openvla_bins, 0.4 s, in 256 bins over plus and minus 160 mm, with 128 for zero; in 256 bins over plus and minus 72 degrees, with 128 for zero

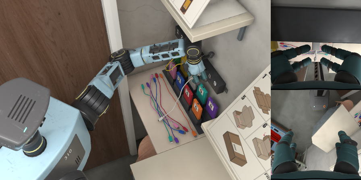R -86 311 619, 6 60 80, 49 -72 50, 112, tips 19 -66 131, 19 66 131, -19 66 131, -19 -66 131. L 272 -54 1213, 22 54 81, 37 73 -58, 22, tips 19 19 109, 19 -19 109, -19 -19 109, -19 19 109. Base. Camera 1240, -6 -60 -80

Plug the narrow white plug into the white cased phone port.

128 128 128 128 128 128 255 128 128 128 128 128 128 128 128 128 128 128 128 110 127 115 128 128 128 59 128 130 127 128 127 127 128 127 128 128 129 128 128 128 128
